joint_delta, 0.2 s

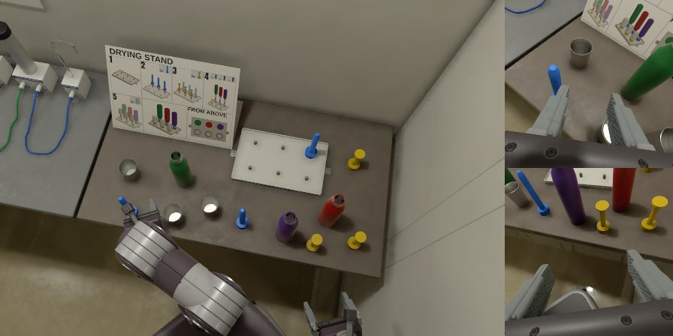R joints -16 14 35 140 137 55 -9, 296 10 989, 32 68 -67, 90 -43 0, 94. L joints 106 -13 74 112 139 44 6, 67 531 973, 27 72 -64, 94 -35 0, 50. Torso joints 756. Base. Camera 65 68 2193, 24 28 -93, 78 -62 2

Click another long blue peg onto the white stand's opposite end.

R499500500500501500500500 L568556516440479499488501 B500500500
